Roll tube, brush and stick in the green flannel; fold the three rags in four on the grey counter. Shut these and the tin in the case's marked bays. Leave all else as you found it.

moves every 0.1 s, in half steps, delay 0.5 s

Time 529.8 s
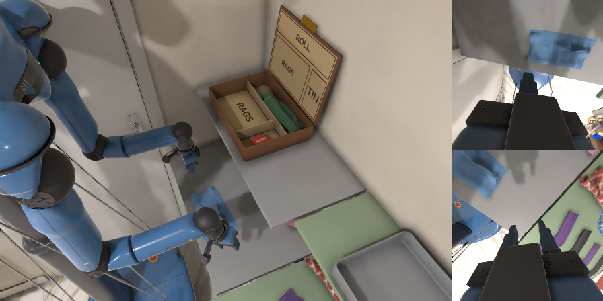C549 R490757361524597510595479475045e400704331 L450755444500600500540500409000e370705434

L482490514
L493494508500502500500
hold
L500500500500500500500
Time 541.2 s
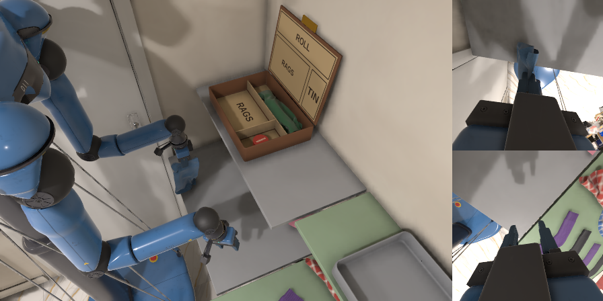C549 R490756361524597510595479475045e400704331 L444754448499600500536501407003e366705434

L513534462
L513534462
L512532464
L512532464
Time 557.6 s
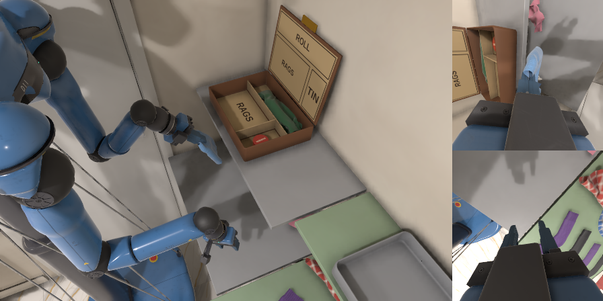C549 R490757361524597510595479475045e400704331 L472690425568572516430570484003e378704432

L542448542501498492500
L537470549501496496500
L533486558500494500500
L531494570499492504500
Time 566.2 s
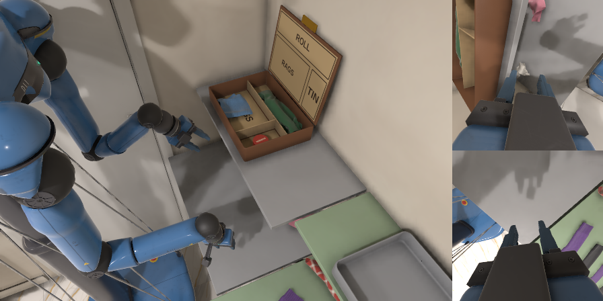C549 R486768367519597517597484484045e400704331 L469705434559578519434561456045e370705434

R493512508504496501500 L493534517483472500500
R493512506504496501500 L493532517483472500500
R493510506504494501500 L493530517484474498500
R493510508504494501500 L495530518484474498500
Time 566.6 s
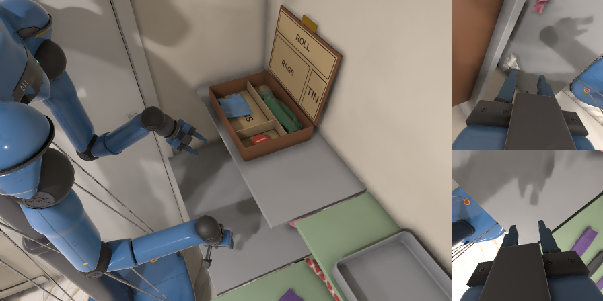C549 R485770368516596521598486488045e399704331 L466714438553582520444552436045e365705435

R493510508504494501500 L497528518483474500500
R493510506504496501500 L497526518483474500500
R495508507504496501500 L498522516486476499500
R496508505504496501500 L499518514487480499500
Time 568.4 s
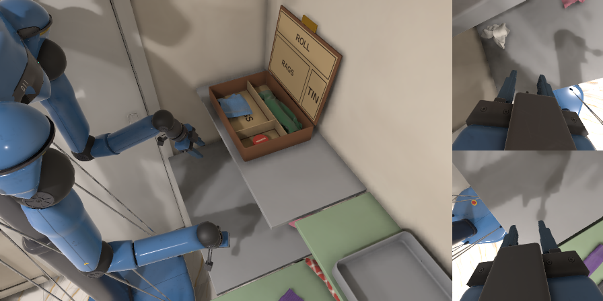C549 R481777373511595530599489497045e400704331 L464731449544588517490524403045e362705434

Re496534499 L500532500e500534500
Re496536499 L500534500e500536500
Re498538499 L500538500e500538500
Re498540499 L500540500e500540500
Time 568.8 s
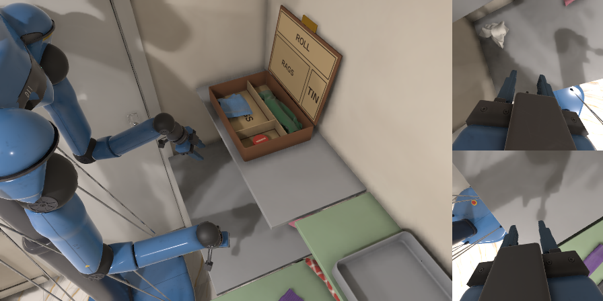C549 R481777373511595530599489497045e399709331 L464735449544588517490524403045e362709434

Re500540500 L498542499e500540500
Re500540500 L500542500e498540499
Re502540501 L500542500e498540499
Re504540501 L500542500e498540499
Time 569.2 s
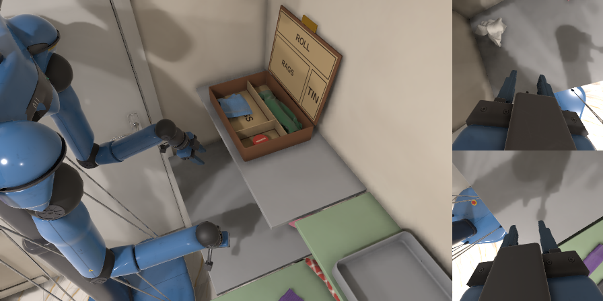C549 R481777372511595530599489497045e398716331 L464743449544588517490524403045e362716434

Re504540501 L500542500e498540499
Re506540502 L500542500e498540499
Re506540502 L498540499e500540500
Re507540503 L498538499e500540500
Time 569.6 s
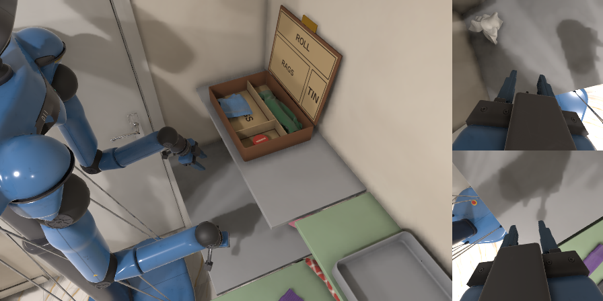C549 R481777372511595530599489497045e398725331 L464752449544588517490524403045e362725434

R500500500e509542504 L500534500e502540501
Re509542504 L500532500e504540500
Re509538504 L500528500e504538500
Re509530504 L500524500e502530501
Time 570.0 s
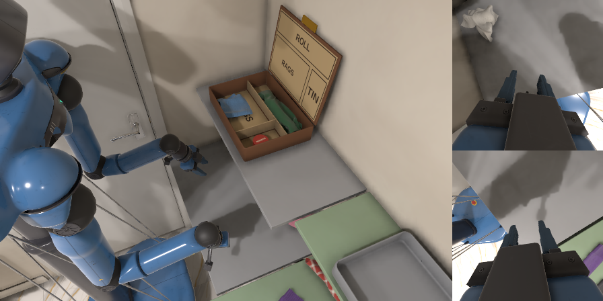C549 R481777372511595530599489497045e399734331 L464762449544588517490524403045e362734434

Re507522503 L500520500e500522500
R500502500e506516502 L500516500e500516500
Re504512501 L500512500e500512500
L500508500e500508500
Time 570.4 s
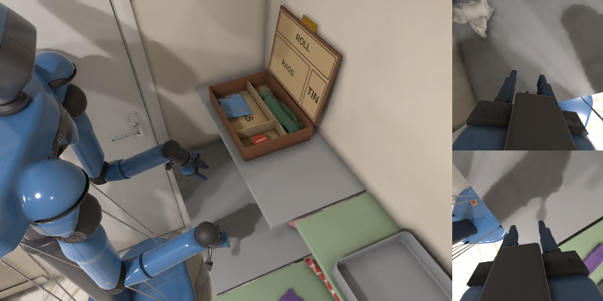C549 R481777372511595530599489497045e401743332 L464770449544588517490524403045e362743434

hold
hold
L502500501498498499500
L510504508496492499500
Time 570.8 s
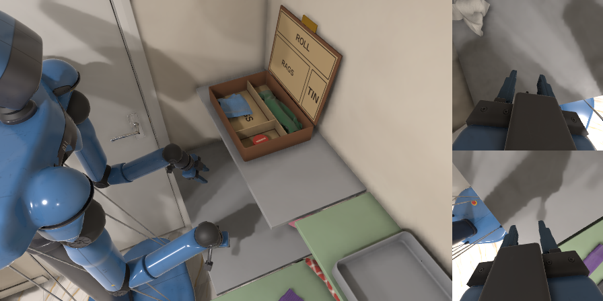C549 R481777372511595530599489497045e403748332 L464774449544588517490524403045e362748434

L521508519493486497500
L533512530489478496500
L544516536486472497500
L551516539485470494500
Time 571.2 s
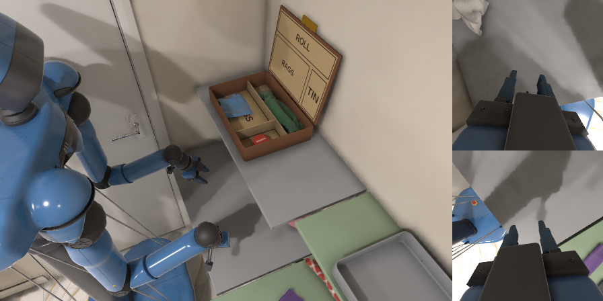C549 R481777372511595530599489497045e403749332 L464775449544588517490524403045e362749434

L555516541485472494500
L559514542487476495500
L561512541489478496500
L558512538491480496500
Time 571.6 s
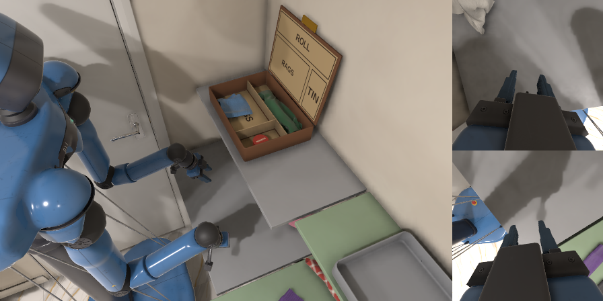C549 R481777372511595530599489497045e403749332 L468777453544588517501518402045e366749434

L554512532493484497500
L542508525494488498500
L530504518497492497500
L514502508
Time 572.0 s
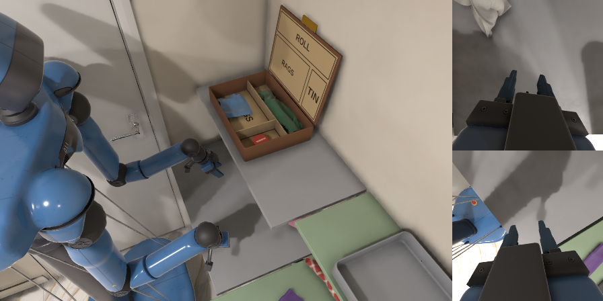C549 R481777372511595530599489497045e403749332 L480781462544588516522507403045e379749436

L504500501500498500500
hold
hold
L513500510
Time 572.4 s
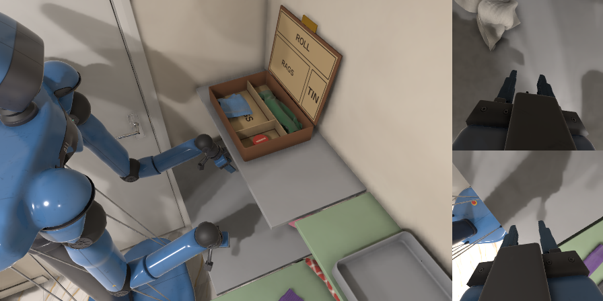C549 R481777372511595530599489497045e403749332 L492783469544589516534500406045e390747440

L530502522500500500497
L545504533
L553506540
L556508543
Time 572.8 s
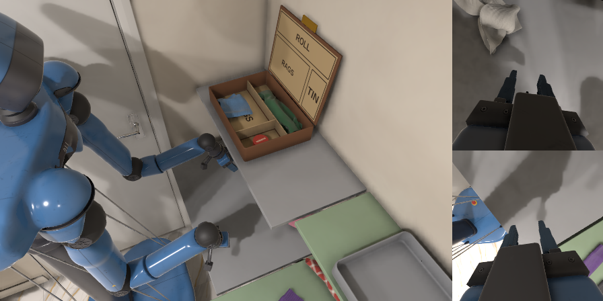C549 R481777372511595530599489497045e403749332 L494783470544588517536500407045e392746440

L556510543
L549510539
L541510533
L531510525
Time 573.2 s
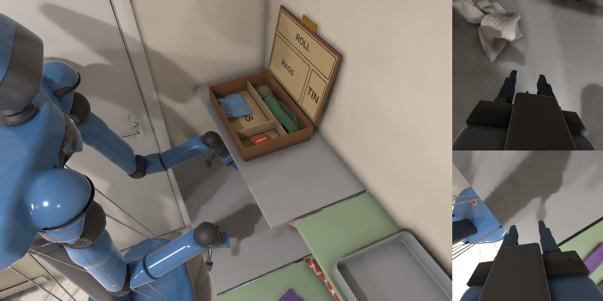C549 R481777372511595530599489497045e403749332 L500784474544588517536500407045e398744443

L521508519
L509504510
hold
hold
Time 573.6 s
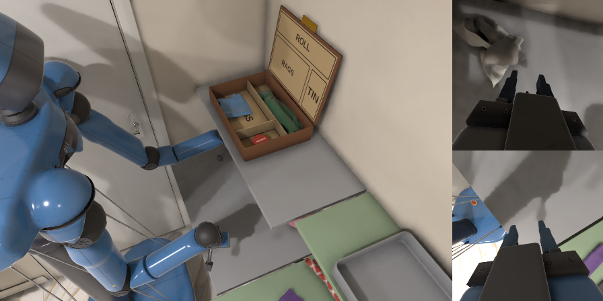C549 R481777372511595530599489497045e403749332 L512786483543589516536500407042e411738448

hold
hold
L505504498501502503496
L508506495500502504493
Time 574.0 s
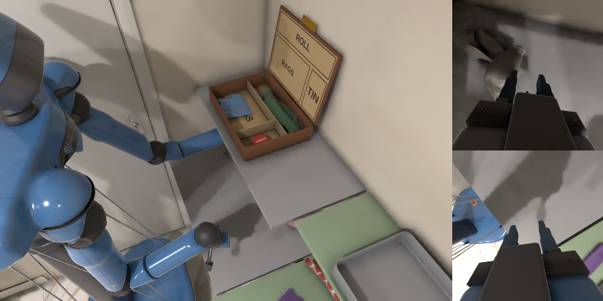C549 R481777372511595530599489497045e403749332 L517788488544588517536500407042e416734451

L513510494498500506500
L514514497497500507493
L511516498497500507500
L509516499497500507500
L507518503497500507500
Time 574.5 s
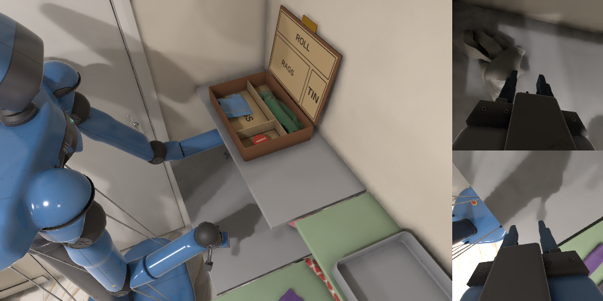C549 R481777372511595530599489497045e403749332 L518789487543589517535500407042e417734451

L506518507497500507500
L499516513498500506500
L496510516499500504500
L494508515
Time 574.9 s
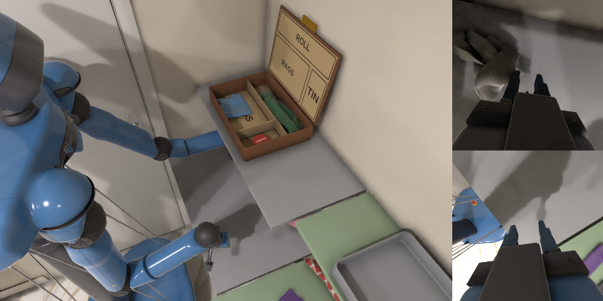C549 R481777372511595530599489497045e403749332 L520792487538591515536500407033e422730452

L497506514499500502500
L497508507
L499506502
hold
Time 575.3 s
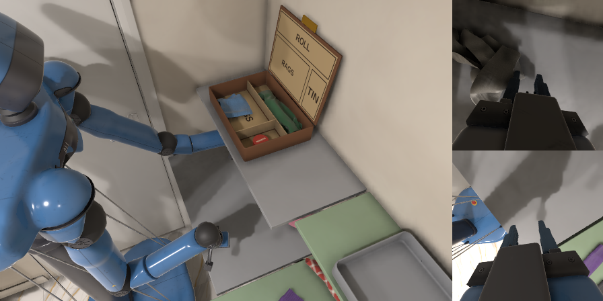C549 R481777372511595530599489497045e403749332 L521796489533593513536500407033e427725455

hold
L499500502500500500495
L499500504500500500490
L498500506
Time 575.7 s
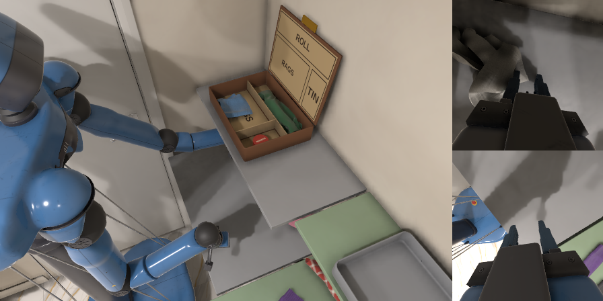C549 R481777372511595530599489497045e403749332 L520798491532594513536500407033e429723457

L498502506500500500486
L498502506
L497502503499498502494
L496502505
hold
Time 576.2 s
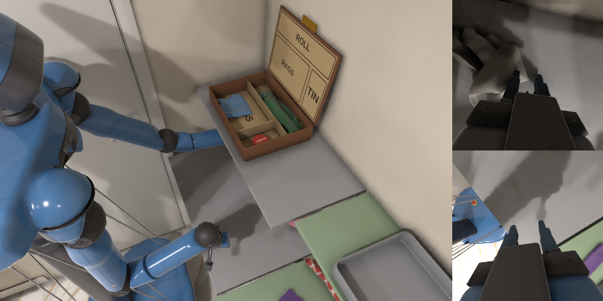C549 R481777372511595530599489497045e403749332 L520798491532594513536500407033e429723457

L499502504
hold
hold
hold
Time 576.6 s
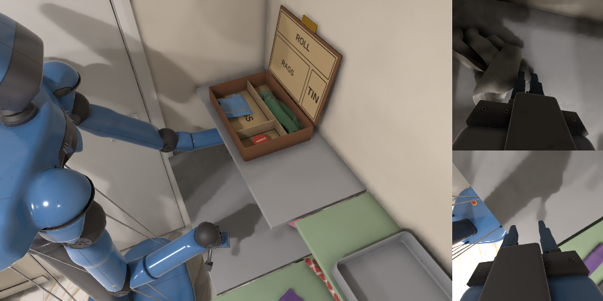C549 R481777372511595530599489497045e403749332 L520798492532594513536501407014e429723457

L500502500500500500486
hold
hold
hold
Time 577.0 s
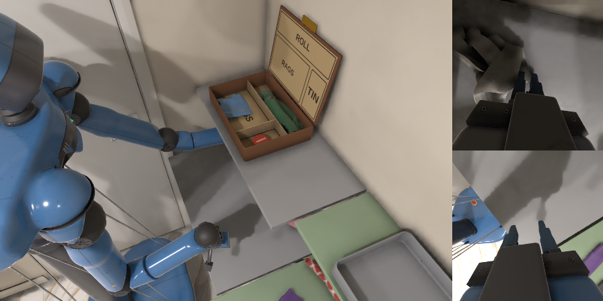C549 R481777372511595530599489497045e403749332 L520798493531594513536501407014e429723458

hold
hold
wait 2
L502498501
L506496502498502499500
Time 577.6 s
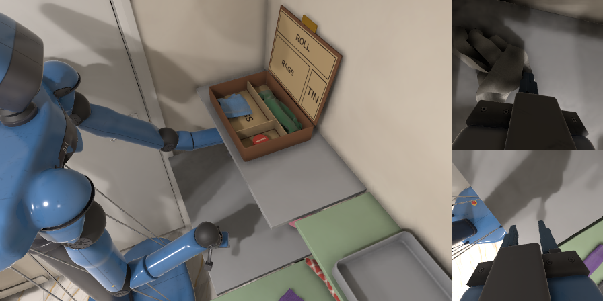C549 R481777372511595530599489497045e403749332 L520798493531594513536501407000e429723458

L509498504
L509498505
L507500505
L507502505
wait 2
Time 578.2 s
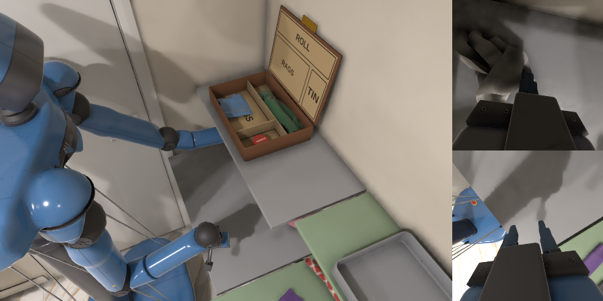C549 R481777372511595530599489497045e403749332 L520798494532594512536500407000e430722458

L500502500
hold
hold
hold
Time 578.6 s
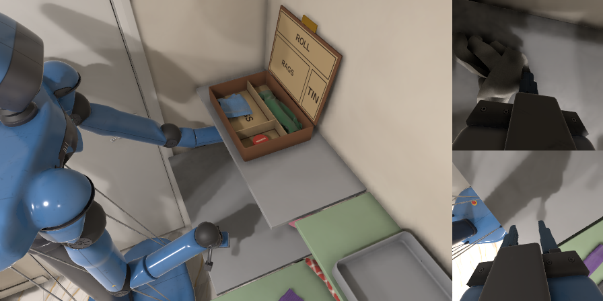C549 R481777372511595530599489497045e403749332 L522798495532594512536500407000e432719459

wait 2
L501502498
L501502487
L501502475
L498502461501498498500
L493502452
L485502449
L480504452
L476504452
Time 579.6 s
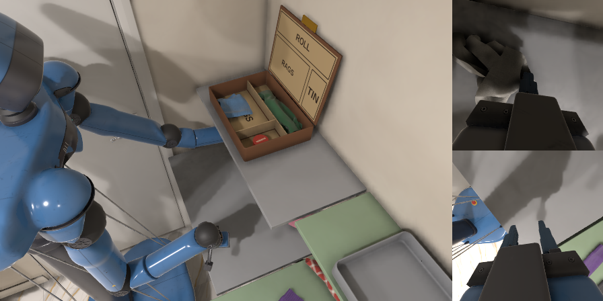C549 R481777373511595530599489497045e403749332 L522798493532594512536500407000e432719459

L471504452
L467504453
L464504456
L462504460
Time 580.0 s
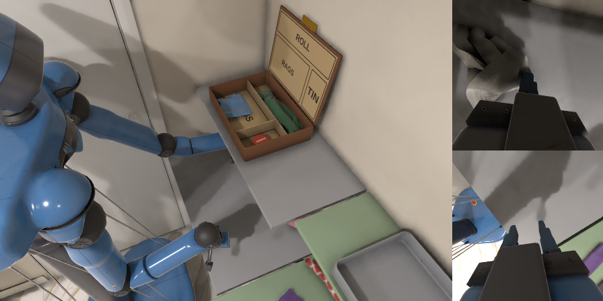C549 R481777372511595530599489497045e403749332 L520798483533594513536500407000e427726453

L463506462
L463504462
L461504463
L458504464
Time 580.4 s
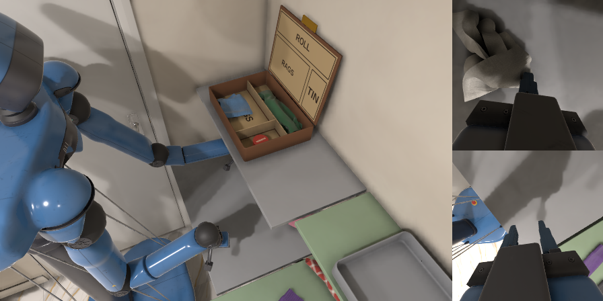C549 R481777372511595530599489497045e403749332 L514798473533594513536500407000e419733447

L456504464
L455504466
L457504466
L457504466
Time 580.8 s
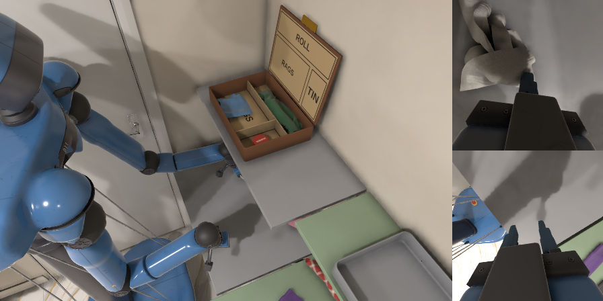C549 R481777372511595530599489497045e403749332 L506798465533594513536500407000e410739442

L455504467
L454504469
L454504469
L454504469
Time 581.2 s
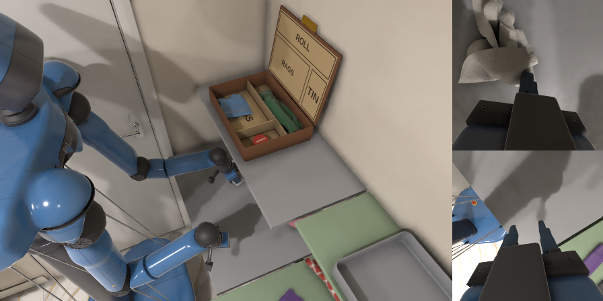C549 R481777372511595530599489497045e403749332 L497798457533594513536500407000e400744439

L456504470
L456504470
L453504471
L453504471
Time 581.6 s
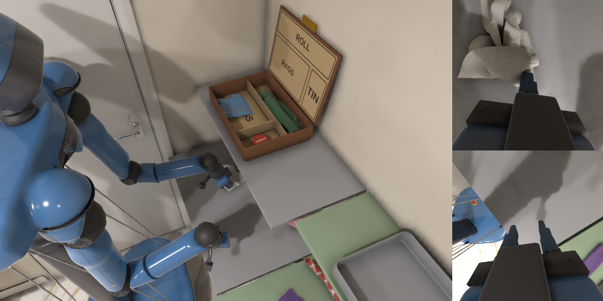C549 R481777372511595530599489497045e403749332 L488798450533594513536500407000e390747436

L453504473
L456504476
L462504481
L472504485
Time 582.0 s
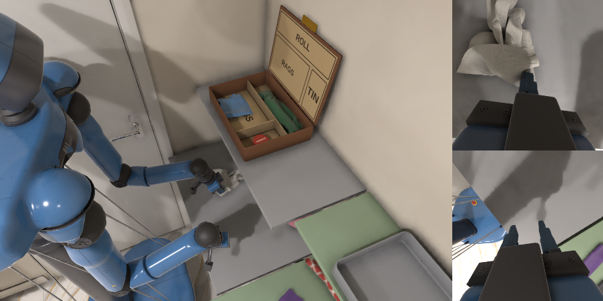C549 R481777372511595530599489497045e403749332 L478798444533594513536500407000e381749435

L480504490
L490504494
hold
hold
